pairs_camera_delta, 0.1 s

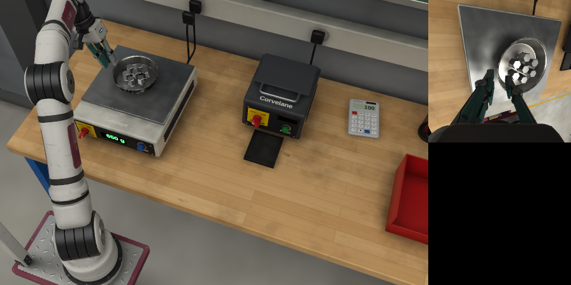R -333 -263 1507, 32 61 72, 88 9 -46, 22. Camera 1292, 0 -56 -83

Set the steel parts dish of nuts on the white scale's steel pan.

position x=-10 y=-5 z=-36 rotation rx=+0.0 ry=+0.1 rz=+0.0 grip=+40
